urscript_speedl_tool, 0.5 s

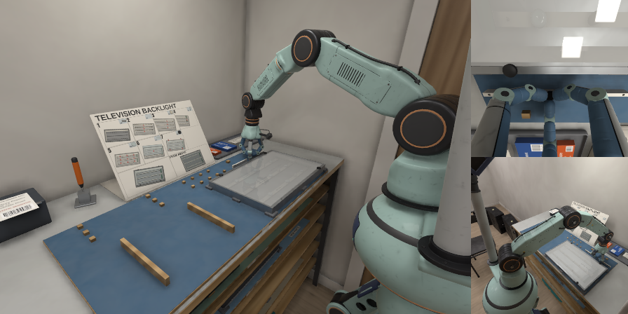R 76 415 1041, 0 100 0, -93 0 -36, 10, tips 0 -12 134, 12 7 134, -11 7 134. Base. Camera 440, 1 37 93, 100 -1 0

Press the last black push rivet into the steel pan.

speedl(in_tool([0.000, 0.000, -0.004, 0.00, 0.00, 0.00]), a=5)
rq_move(255)
set_thumb([0.000, 0.007, -0.009])
set_index([-0.016, -0.009, -0.009])
set_middle([0.014, -0.009, -0.009])
set_base([0.000, 0.000, 0.000])
